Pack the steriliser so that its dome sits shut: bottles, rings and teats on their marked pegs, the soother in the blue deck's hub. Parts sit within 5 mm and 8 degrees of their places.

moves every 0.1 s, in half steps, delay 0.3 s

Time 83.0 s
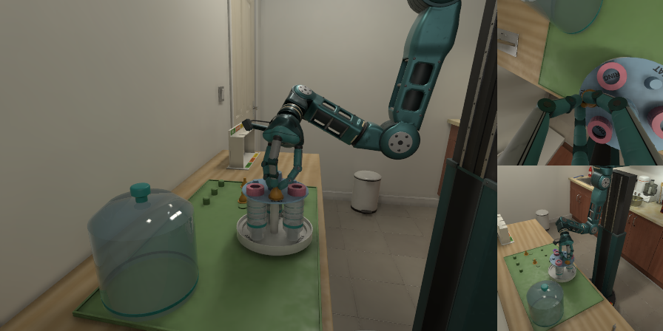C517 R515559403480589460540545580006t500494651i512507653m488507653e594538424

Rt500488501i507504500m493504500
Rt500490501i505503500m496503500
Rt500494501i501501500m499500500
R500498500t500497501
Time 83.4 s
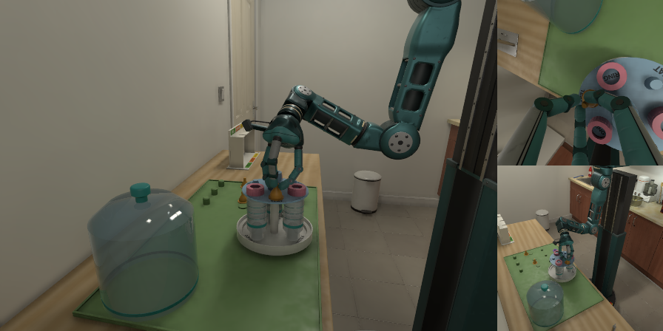C517 R515559403480589460540545580012t500490651i515508652m485509652e594538424

R500484500
R500466502502504502500t500497500i501501500m499501500
R499448506509510507500
R499438512515516513500
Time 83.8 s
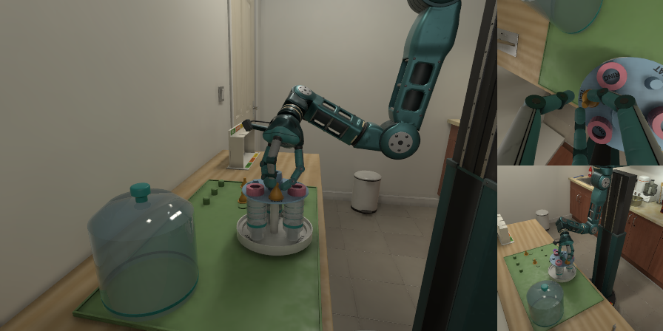C517 R515558403480589460540545580025t500480652i518511652m482511652e593538424

R497442530517522515500
R492454551519526516500
R487478563519526514500
R486500567517526513500
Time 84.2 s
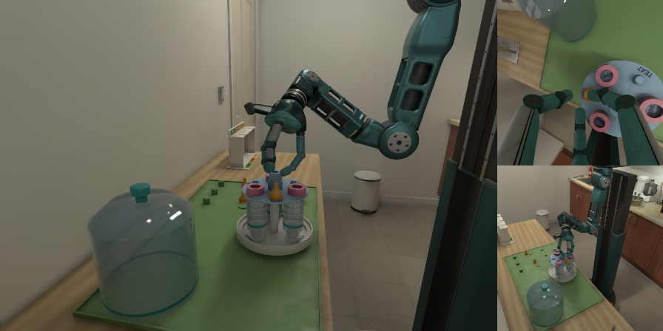C517 R515548405473590467543542580028t500478652i519511652m481511652e593538424

R486516569515530513500
R486524567513532513500
R488530567511532509500
R488536567507534507500
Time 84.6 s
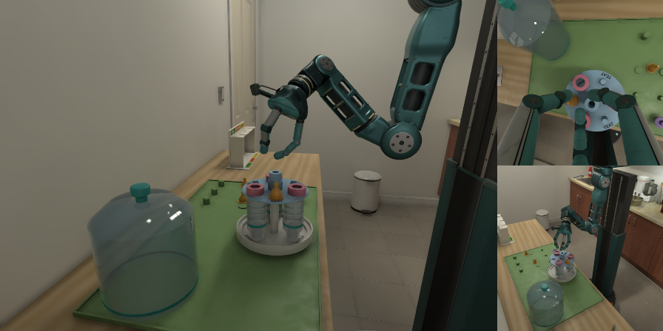C517 R512543418458590486554536576029t500477652i520511652m480511652e595538424

R485538565500536506500
R486540567496534504500
R484542568492534505500
R486542567488534503500
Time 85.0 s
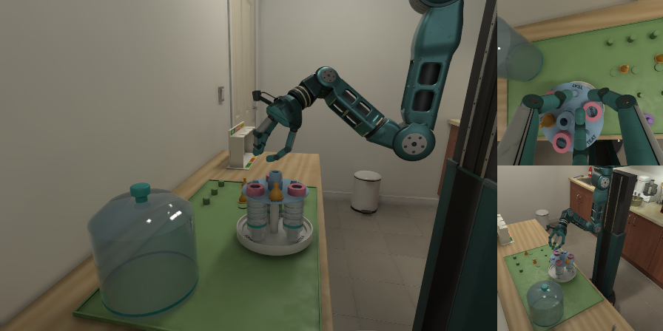C517 R509550436451587506571536560029t500477652i520511652m480511652e604539422

R486544569486532503500
R484546572484532505500
R484548574482530505500
R484554578479526508500
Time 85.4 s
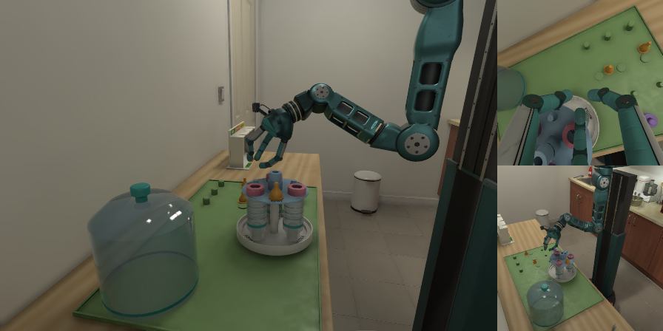C517 R506558449451586512582541541029t500477652i520511652m480511652e604539421

R484560578479524510500
R484564576479520512500
R489560559481516512500
R494554543487512509500
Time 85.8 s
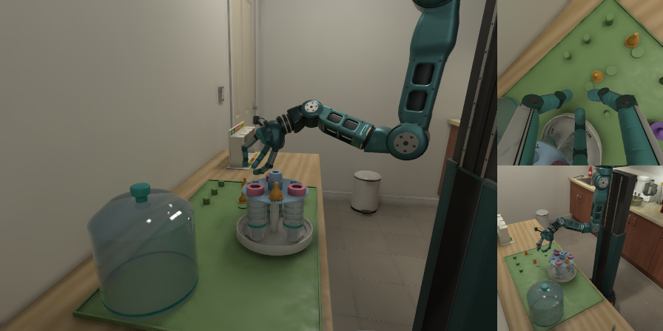C517 R502571468449585510586550513029t500477652i520511652m480511652e598538425

R496538522493508507500
R499522508494504504500
R500510500
hold
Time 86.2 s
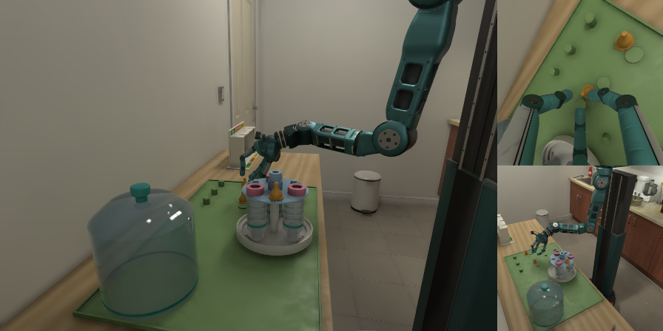C517 R500583479443582505582557496029t500477652i520511652m480511652e594538430

R500500498
hold
hold
R485510489
